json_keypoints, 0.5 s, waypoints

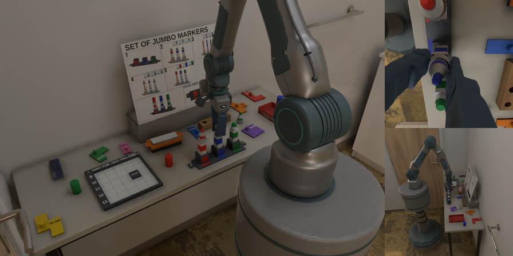R 414 -120 108, -1 1 -100, 87 -50 -1, 27. Base. Camera -233 610 784, 60 -56 -57, -70 -72 -2
{"arm": {"points": [415.2, -120.2, 227.6, 394.0, -107.9, 107.8, 434.6, -131.3, 107.4]}, "base": [0.0, 0.0, 0.000]}

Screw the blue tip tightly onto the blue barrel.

{"arm": {"points": [412.4, -123.8, 228.3, 391.1, -100.0, 108.5, 431.9, -146.5, 108.0]}, "base": [0.0, -0.1, 0.000]}
